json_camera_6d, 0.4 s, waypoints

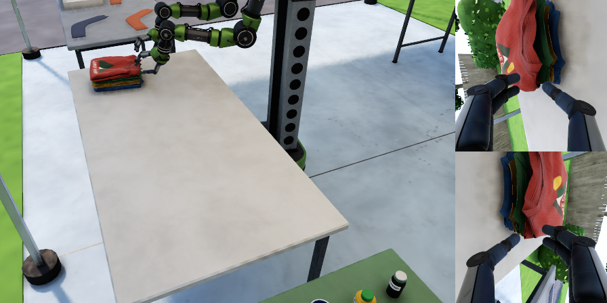R -445 -511 1950, -70 72 1, -49 -46 -74, 35, tips 0 -26 145, 12 26 146, -12 26 147. L -409 -403 1812, -81 36 45, 56 70 45, 35, tips 0 27 145, 12 -26 147, -12 -26 146. Base. Camera 912, 0 -78 -62
{"right": {"position": [-0.445, -0.511, 1.950], "rotation": [0.526, 0.525, -0.670, -0.486, -0.460, -0.743], "gripper": 0.035, "thumb": [0.000, -0.026, 0.145], "index": [0.012, 0.026, 0.146], "middle": [-0.012, 0.026, 0.147]}, "left": {"position": [-0.409, -0.403, 1.812], "rotation": [0.153, -0.620, 0.770, 0.561, 0.696, 0.449], "gripper": 0.035, "thumb": [0.000, 0.027, 0.145], "index": [0.012, -0.026, 0.147], "middle": [-0.012, -0.026, 0.146]}, "base": [0.000, 0.000, 0.000]}

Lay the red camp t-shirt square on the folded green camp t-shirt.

{"right": {"position": [-0.391, -0.552, 1.946], "rotation": [0.526, 0.525, -0.670, -0.486, -0.461, -0.743], "gripper": 0.035, "thumb": [0.000, -0.026, 0.145], "index": [0.012, 0.026, 0.146], "middle": [-0.012, 0.026, 0.147]}, "left": {"position": [-0.350, -0.430, 1.790], "rotation": [0.153, -0.620, 0.769, 0.561, 0.695, 0.449], "gripper": 0.035, "thumb": [0.000, 0.026, 0.145], "index": [0.012, -0.026, 0.147], "middle": [-0.012, -0.026, 0.146]}, "base": [0.000, 0.000, 0.000]}
